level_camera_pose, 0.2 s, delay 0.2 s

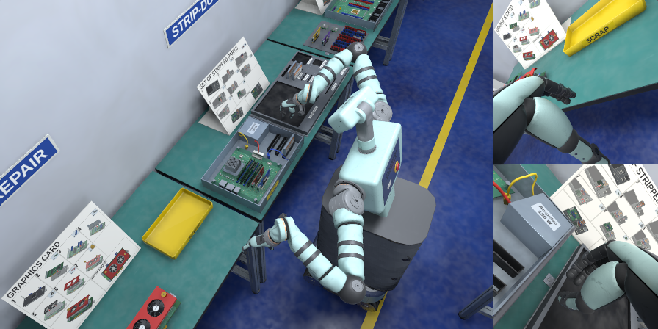R 109 1394 1311, 0 100 2, -87 -1 50, 20, tips 13 23 104, 18 56 106, 3 56 105. L -40 1399 634, 0 100 0, 100 0 4, 81, tips 13 10 103, 18 -89 104, 3 -90 105. Base. Camera 1511, -5 80 59, 100 6 0
R527848578500600502413499550020t500500500i500500500m500500500 L490850408500600500600500504081t500500500i500500500m500500500 B500500500

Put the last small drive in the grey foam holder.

R527850553500600501413500550020 L490850408500600500600500503081
